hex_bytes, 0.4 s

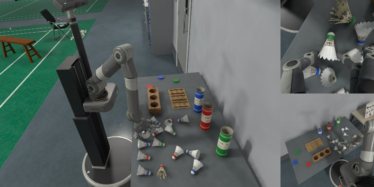R -65 1092 964, 19 96 22, 80 -28 52, 56, tips 0 -43 176, 30 112 167, 0 37 178, -30 112 167. Base. Camera 1133, -6 59 80, 100 9 0

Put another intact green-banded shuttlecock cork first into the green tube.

7E88CD5F47D2793778B998008008008007DD8178008008008007DE810800800800
